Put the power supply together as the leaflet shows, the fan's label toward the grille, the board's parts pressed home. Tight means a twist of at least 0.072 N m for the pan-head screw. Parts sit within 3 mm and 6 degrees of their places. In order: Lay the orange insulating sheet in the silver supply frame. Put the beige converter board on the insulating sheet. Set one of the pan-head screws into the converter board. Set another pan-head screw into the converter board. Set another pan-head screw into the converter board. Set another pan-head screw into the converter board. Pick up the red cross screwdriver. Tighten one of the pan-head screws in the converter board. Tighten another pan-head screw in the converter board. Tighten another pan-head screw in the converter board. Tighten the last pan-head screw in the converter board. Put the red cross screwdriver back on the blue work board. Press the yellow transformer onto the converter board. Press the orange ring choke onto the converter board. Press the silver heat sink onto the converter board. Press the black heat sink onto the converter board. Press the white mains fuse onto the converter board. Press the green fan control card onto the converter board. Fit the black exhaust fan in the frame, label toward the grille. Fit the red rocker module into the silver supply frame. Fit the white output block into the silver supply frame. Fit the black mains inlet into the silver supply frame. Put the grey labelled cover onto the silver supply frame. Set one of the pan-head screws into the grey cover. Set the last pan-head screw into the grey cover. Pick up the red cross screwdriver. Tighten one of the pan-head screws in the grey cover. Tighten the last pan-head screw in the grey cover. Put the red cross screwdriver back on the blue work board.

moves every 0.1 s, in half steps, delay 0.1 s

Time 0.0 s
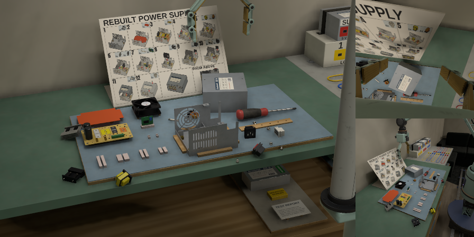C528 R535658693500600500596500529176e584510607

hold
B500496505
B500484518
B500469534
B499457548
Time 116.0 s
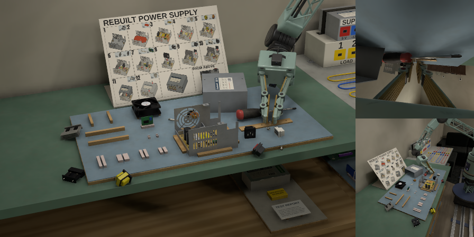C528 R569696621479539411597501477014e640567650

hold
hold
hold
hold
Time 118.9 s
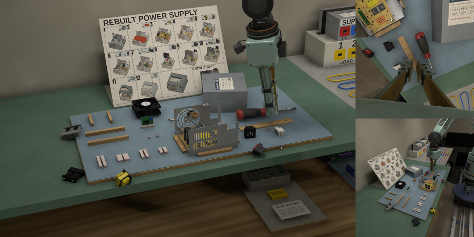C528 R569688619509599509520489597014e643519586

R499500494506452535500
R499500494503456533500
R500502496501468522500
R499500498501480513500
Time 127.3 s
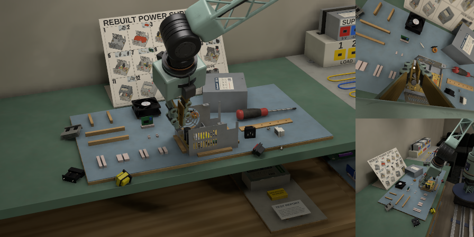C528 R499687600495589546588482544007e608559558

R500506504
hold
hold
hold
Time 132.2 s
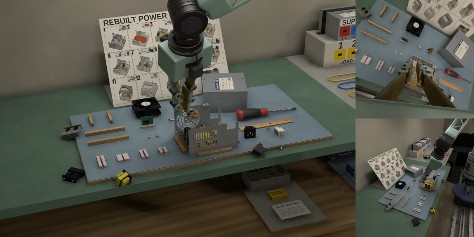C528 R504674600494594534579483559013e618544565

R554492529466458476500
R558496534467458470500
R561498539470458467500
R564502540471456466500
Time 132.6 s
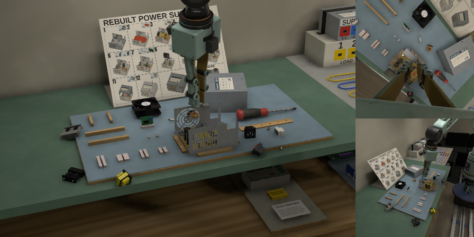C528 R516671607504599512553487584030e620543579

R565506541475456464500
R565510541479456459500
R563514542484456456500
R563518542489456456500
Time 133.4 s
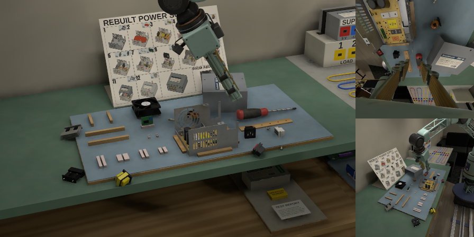C528 R542676624553584509485498599042e606571589

R525538516505474472500
R510536506504488486500
R504522502
hold
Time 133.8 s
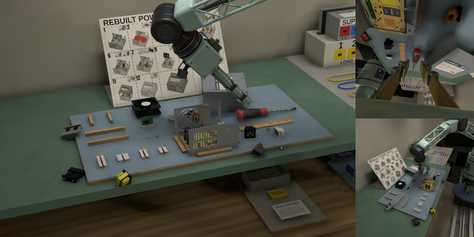C528 R547683627563575520470500595042e602580587

hold
hold
hold
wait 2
R500508500
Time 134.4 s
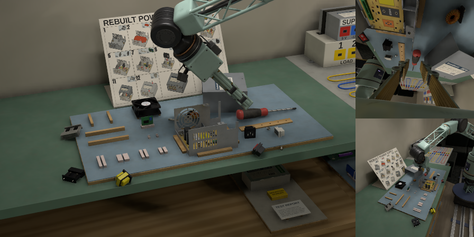C528 R547684627564575520470500595042e602580586

R499518503500502500500
R499534503
R502542503499504498500
R506538503
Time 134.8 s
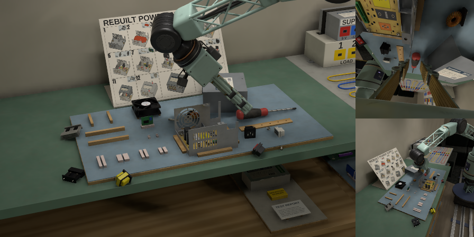C528 R547690627564574519471500596042e600585587

R510532506
R511520503501500502500
R508510502
R505502502
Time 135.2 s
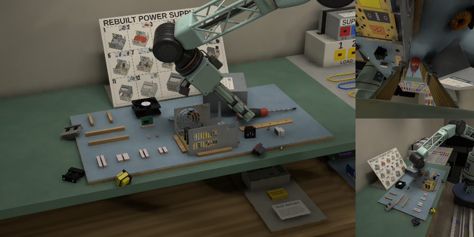C528 R549695628565574519472500596042e600586588

R501502502
hold
R500500500500500500485
hold
hold
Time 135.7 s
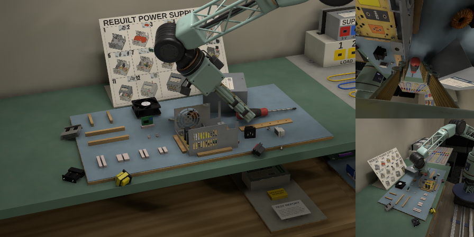C528 R549696629564574519472500596041e600585588

hold
hold
hold
R500500500500500500493
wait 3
R499494498
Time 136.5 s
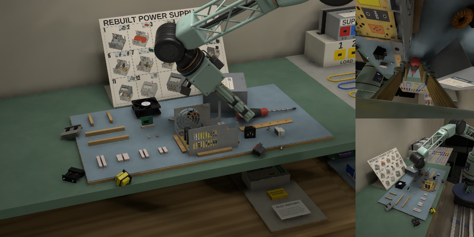C528 R549696629564574519472500596032e600585588

R501486497
R500466496496500509500
R498446497495500519500
R496432498492500530500
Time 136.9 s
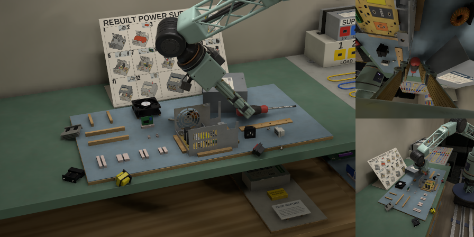C528 R549689628560578518472500596032e604575588

R495434498489500534500
R497436499489502534500
R500436500489502534500
R504436502489500536500
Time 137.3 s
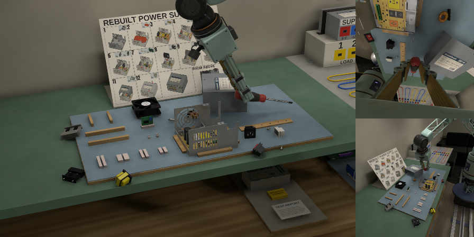C528 R549675628539591512472499596032e619548589

R507436505487500537500
R510440506487502537500
R515444505487502537500
R519450505486500540500
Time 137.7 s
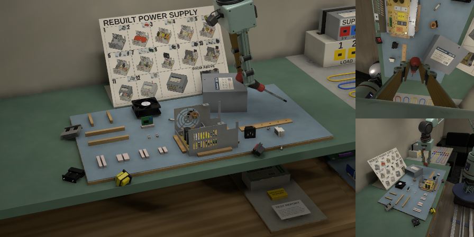C528 R551663629511599504472500596032e640524592

R526454508486500545500
R529460511486500545500
R534468511485500543500
R531482510485500538500
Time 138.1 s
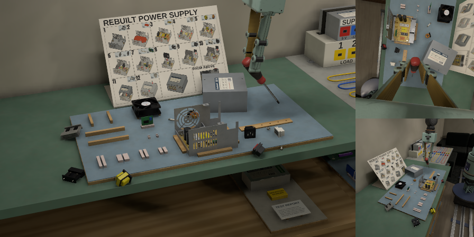C528 R557654630478597494472499596032e664505594

R528490509488500532500
R524496509492498526500
R523500508492498523500
R523502508492500523500
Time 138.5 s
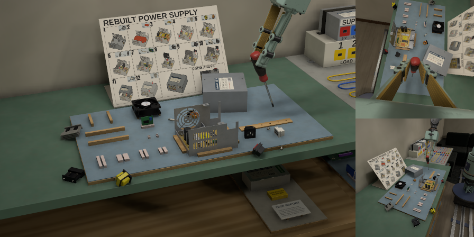C528 R562653633457589488472499596032e676500598

R524504505492500523500
R522506506491500521500
R520508507491500521500
R517506506494498517500
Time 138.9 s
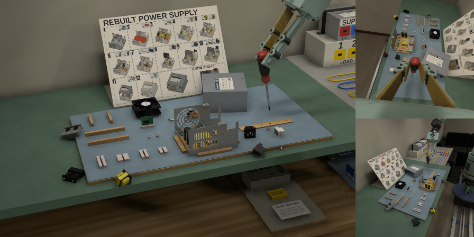C528 R567654634442580483472500596032e681499603

R515504505496498514500
hold
hold
hold
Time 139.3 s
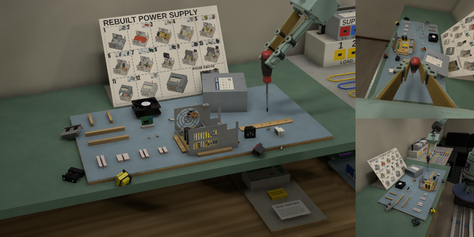C528 R569655635437576481472500596032e682499606

hold
hold
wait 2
R506502503498500505500
R514506504496500509500
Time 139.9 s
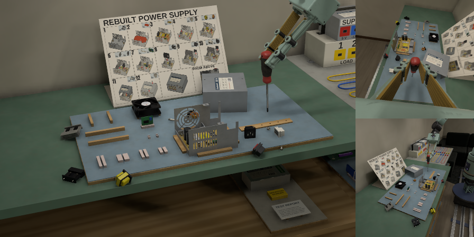C528 R569655635437576481472500596032e682499606

R519510505495500512500
R518512508495500512500
R511508507
R504504502
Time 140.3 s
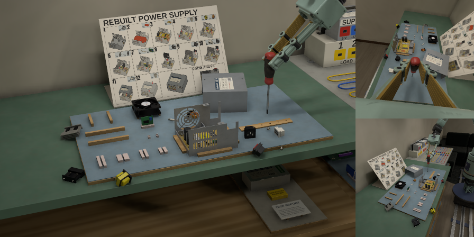C528 R573657636431569480472500596032e682501611

R499502498
hold
hold
hold
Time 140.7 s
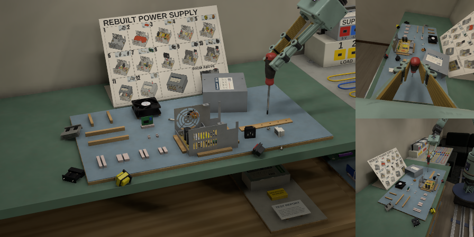C528 R573657636431570479472501596032e682501611

hold
R500504500502500495500
R500504500503500489500
R497506499506500483500
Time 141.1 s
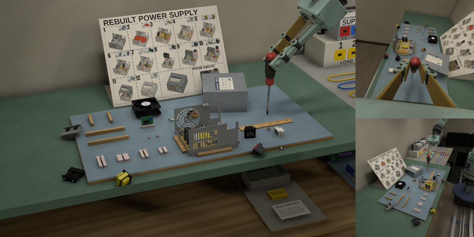C528 R573657636433572479471501596032e682500610

R496506498508500477500
R494506494510502473500
R493508495510504473500
R491510496510504473500
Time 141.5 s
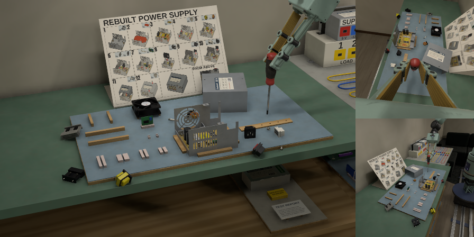C528 R572657636449584483471502596032e680499603

R492512498512500472500
R494512497513500470500
R495514496512500468500
R496514498512500468500
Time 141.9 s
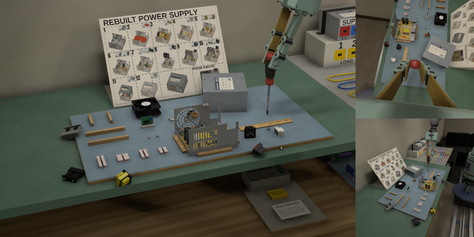C528 R571657636469594489472501596031e673501598

R496516498512502468500
R496516498511502466500
R496516498510500469500
R497516499509500476500
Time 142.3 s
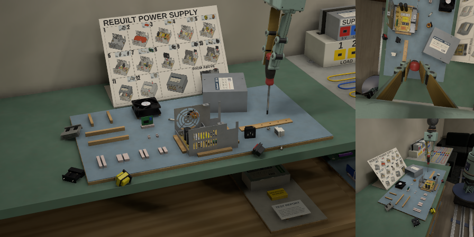C528 R570657635490599496472501596031e664506595

R499514498507500484500
hold
R500514500
R500514500501500497500
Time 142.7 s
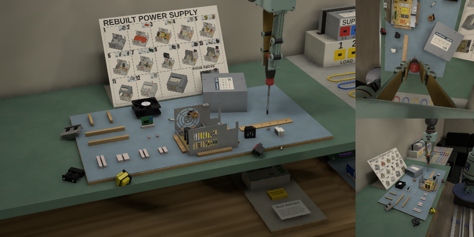C528 R570657635499600500472500596031e660508595

hold
hold
R502514499502500499490
hold
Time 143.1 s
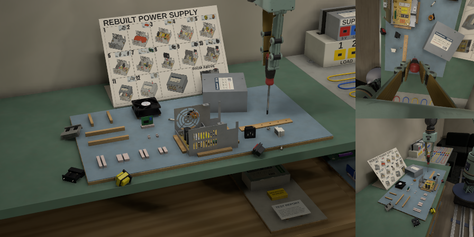C528 R569657635499600500472500596031e660508595

hold
hold
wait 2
R500510500
R500502500501498497500
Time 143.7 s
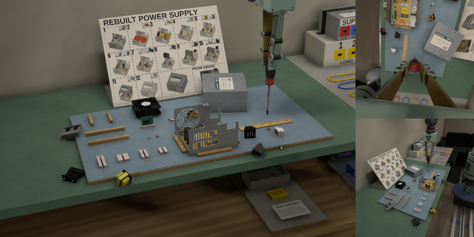C528 R569657635499600500472500596030e660508595

R496488498501492497500
R492470493502484499500
R474460483500466500500
R457462476500450500500
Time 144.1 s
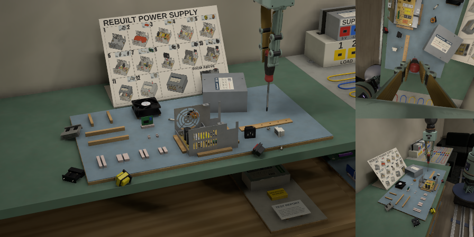C528 R567651633500600500459500591030e660507593

R444466470500442500500
R439464466500440500500
R434462464498440501500
R431462463498440501500
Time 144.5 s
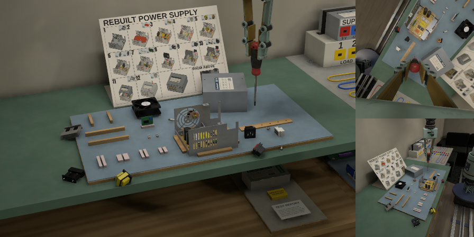C528 R554643626501600500423501563030e654511589

R433464462499440503500
R430466462499442503500
R429468460499442503500
R427474461498440501500
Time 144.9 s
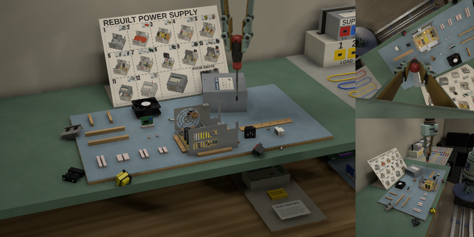C528 R539635618501600500403501523030e646517585

R428474463499440503500
R428480463499442503500
R430486462499440503500
R431494463499440503500
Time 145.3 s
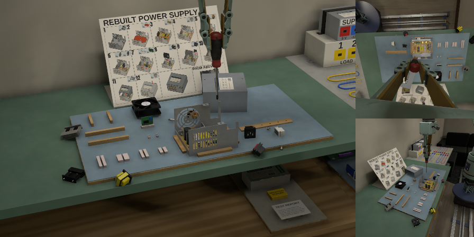C528 R523630609502600501403502476030e635526581

R434502464499440503500
R436512465499442503500
R438530468499442503500
R445546472499442503500
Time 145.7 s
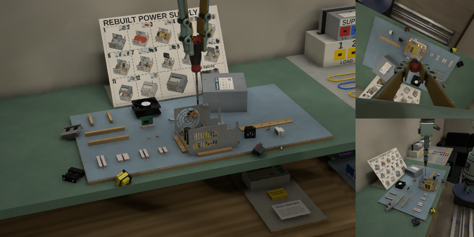C528 R509633601501600501423501436030e623538578

R460568479499454503500
R476580486499466503500
R488566495499482503500
R497540499
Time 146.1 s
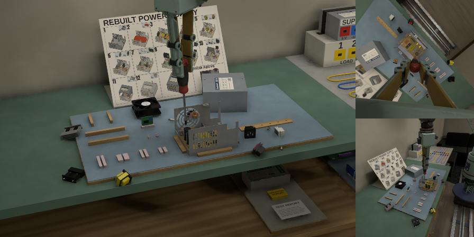C528 R503648598501600501444501417030e617547577

R503516501
R501504502
hold
hold
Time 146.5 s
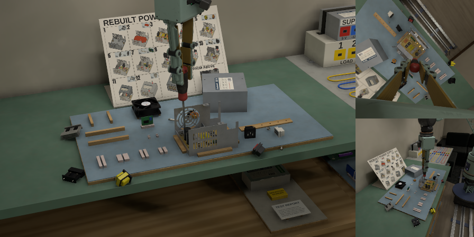C528 R503650598500600501443501418030e618546577

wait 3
R497502499501502502500
R496504500
R494506501502502503500
R495508503
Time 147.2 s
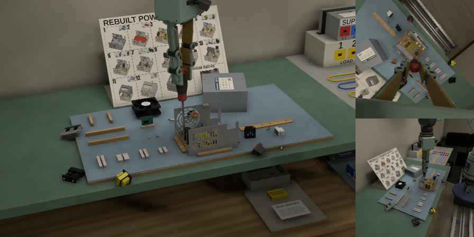C528 R502650598499600501442501418030e618546577

R498506501
R500506500
R500504500
R500504500
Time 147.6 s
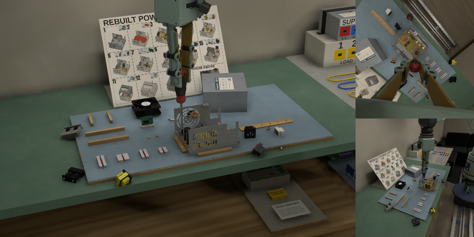C528 R502652598498600502442500419030e618546577

hold
hold
hold
hold
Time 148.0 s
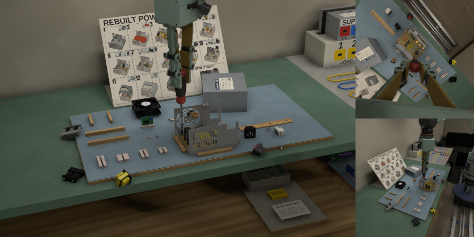C528 R502652598498600502442501418030e618546577

R500506500
R500508500500506500500
R500508500499534498500
R499506498499564498500
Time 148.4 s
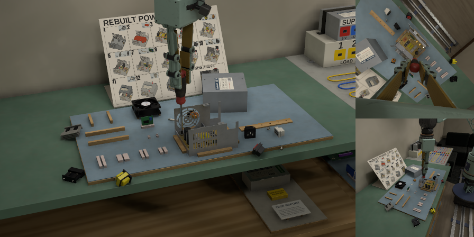C528 R502653598498600502433501425030e617546576

R497506499499576498500
R499506498499578498500
R498506501499580498500
R500506500500580500500
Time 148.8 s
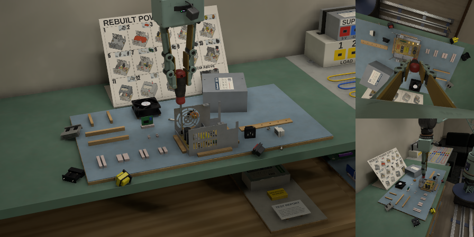C528 R501653598500600503403501475030e616549576

R498506501500582500500
R498506501499584498500
R498506504499582498500
R499506503500582500500
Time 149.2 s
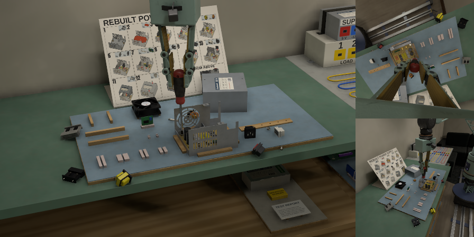C528 R501653598502600502407501536030e614551577

R501506502500582500500
R499506503500582500500
R499506503499584498500
R499506503499584498500
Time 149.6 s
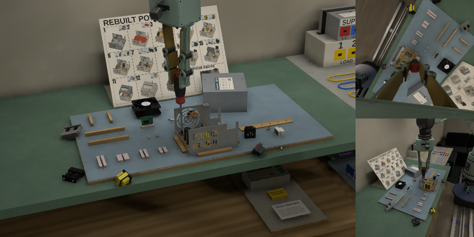C528 R500653599503600501446501584030e613553578

R501506502500582500500
R503506501500582500500
R501506502500582500500
R501506502499582498500
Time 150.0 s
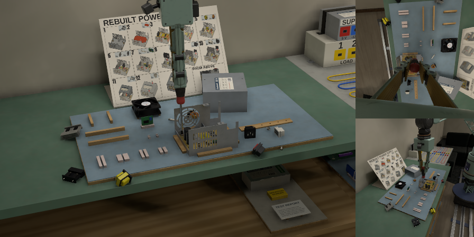C528 R501653599502600499505501600030e614552579

R501506502499584498500
R503506501499584498500
R503506501500582500500
R503506501499582498500
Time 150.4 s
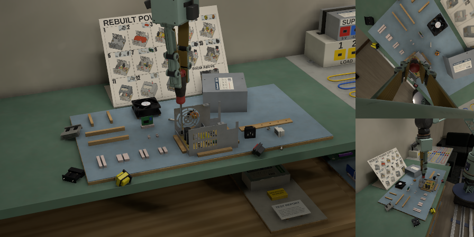C528 R501653599501600498563501578030e615551579

R501506502499582498500
R503506501499582498500
R504506500500580500500
R503506501500580500500
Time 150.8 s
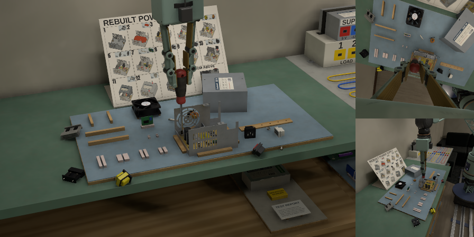C528 R502653599500600497596501527030e616549580

R502506499499580498500
R502506499499580498500
R502506499499580498500
R502506499499580498500
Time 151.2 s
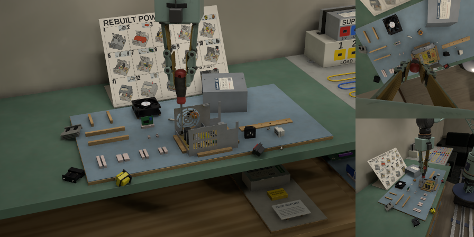C528 R502653599498600498594501467030e617547579

R502506499499580498500
R503506498500580500500
R501506497499580498500
R499506498499580498500
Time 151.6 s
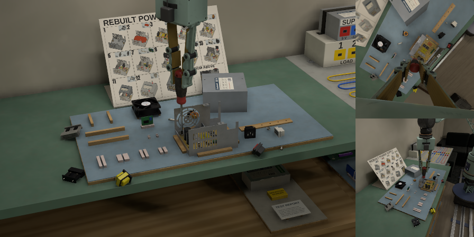C528 R502653599497600499559501419030e618545578

R500502500499558498500
R502494499500526500500
R500490500500486500500
R501490502499448498500
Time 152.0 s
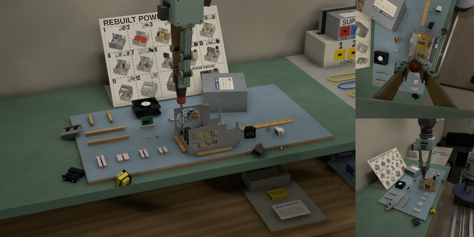C528 R502652599497600500541501409030e619545578

R499498503499426498500
R499500503500422500500
R499500503500422500500
R499498503500422500500
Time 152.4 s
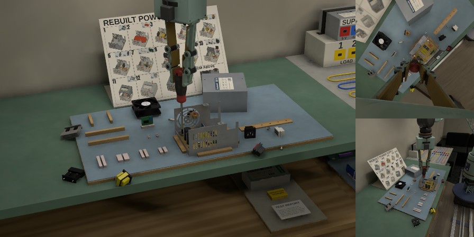C528 R502651599498600498585500447030e618547579

R497500502500422500500
R498500501500422500500
R498500501500422500500
R498500501500422500500
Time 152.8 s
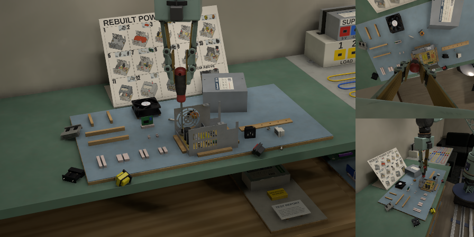C528 R502651600500600497600500504030e616549580

R498500501500422500500
R498502501500422500500
R497500499500420500500
R497498499500418500500
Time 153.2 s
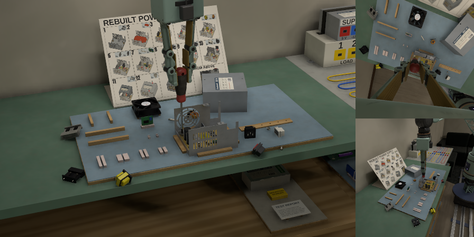C528 R501652600501600498580501561030e615551580

R497498499500418500500
R497500499500418500500
R499502498500420500500
R499500498500420500500
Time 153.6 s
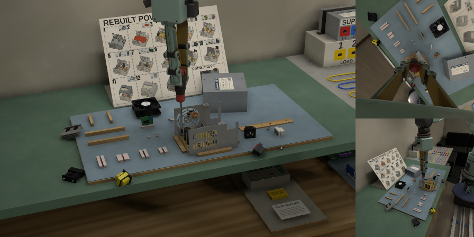C528 R501652599502600499528501596030e614552579

R499500498500418500500
R498500497500418500500
R500500496500420500500
R500498496500418500500
